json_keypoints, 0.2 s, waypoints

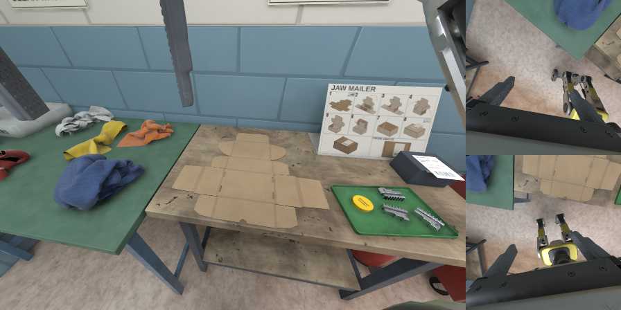R 276 49 402, 0 0 -100, 0 -100 0, 110. L 297 445 341, 0 0 -100, 0 -100 0, 110. Base. Head -13 39. Camera 123 -20 446, 75 -18 -63, -23 -97 0
{"right": {"points": [275.7, 48.4, 521.8, 275.7, 113.6, 401.9, 275.6, -16.4, 401.7]}, "left": {"points": [297.7, 444.6, 460.6, 297.5, 379.6, 340.6, 297.4, 509.6, 340.7]}, "base": [0.0, 0.0, 0.000], "head": [-0.235, 0.688]}

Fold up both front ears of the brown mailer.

{"right": {"points": [275.4, 48.4, 521.8, 275.5, 113.6, 401.9, 275.4, -16.4, 401.8]}, "left": {"points": [297.2, 444.6, 460.7, 297.2, 379.6, 340.7, 297.2, 509.6, 340.7]}, "base": [0.0, 0.0, -0.112], "head": [-0.233, 0.687]}
